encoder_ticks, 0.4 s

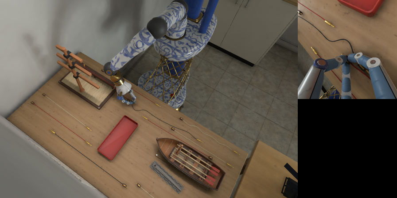R joints -11 64 -34 87 74 71 33, 573 37 27, 2 57 -82, -1 -82 -57, 7, tips 0 -10 146, 11 3 145, -12 4 145. Torso joints 590. Base. Camera 1037 388 1152, -42 -22 -88, -55 83 6
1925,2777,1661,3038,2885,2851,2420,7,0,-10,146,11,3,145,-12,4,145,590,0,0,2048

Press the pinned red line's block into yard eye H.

1923,2771,1659,3039,2881,2854,2424,0,0,4,138,-8,-4,134,7,-4,134,590,0,0,2048
